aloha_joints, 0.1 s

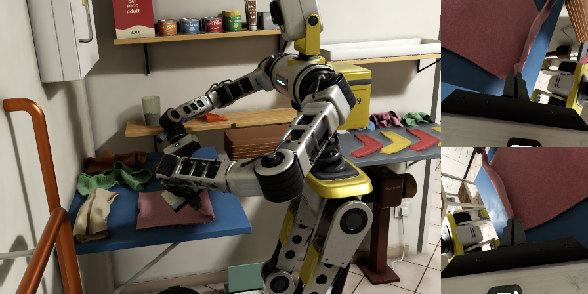R joints 53 50 -69 100 106 -72 -24, 377 -114 56, -26 61 -75, 82 -28 -50, 3. L joints 59 47 -75 96 110 -72 -29, 386 110 56, -30 -59 -75, -84 -22 50, 3. Torso joints 443. Base. Camera 455 1224 588, -12 -94 -31, -99 14 -5
[1.038, 0.827, -1.314, 1.671, 1.913, -1.258, -0.512, 0.02, 0.932, 0.868, -1.198, 1.748, 1.844, -1.251, -0.424, 0.03, 0.443, 0.000, 0.000, 0.000]

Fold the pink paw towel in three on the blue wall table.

[1.057, 0.770, -1.330, 1.570, 1.944, -1.321, -0.454, 0.00, 0.954, 0.819, -1.216, 1.653, 1.881, -1.305, -0.373, 0.00, 0.443, 0.000, 0.000, 0.000]
